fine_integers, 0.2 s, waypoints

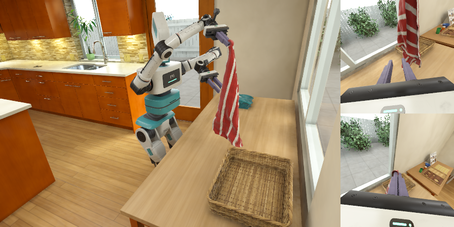R 602 -105 1407, 75 -52 -41, -57 -82 0, 2. L 508 25 1111, 81 -38 -44, -43 -90 0, 33. Base. Camera 1033 -1164 1558, -57 71 -42, 80 59 -8
60156,-10500,140718,22876,-7148,14856,195,50823,2489,111059,24259,-5412,15122,3305,0,0,0

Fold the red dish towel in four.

60125,-10507,140766,22861,-7154,14863,12,50902,2125,111050,24295,-5205,15295,3305,21,0,0
